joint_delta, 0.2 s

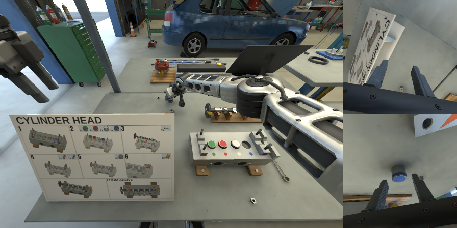R joints 80 1 -108 39 -90 36 13, 672 4 38, 49 29 -82, -50 86 0, 51. L joints 124 71 -101 110 -72 106 -34, 370 330 298, 0 0 -100, 96 26 0, 50. Torso joints 425. Base. Head 0 47. Camera 120 0 478, 68 0 -73, 0 -100 0

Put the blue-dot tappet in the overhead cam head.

R495497500493500496497500 B500500500
